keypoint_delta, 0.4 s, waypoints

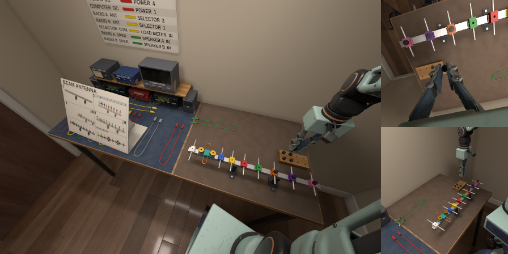R 418 482 284, 1 100 1, -95 1 31, 13. Head 33 52. Camera 675, 0 78 62, 100 0 0

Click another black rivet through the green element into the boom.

R397516463486500502511500493 E499500
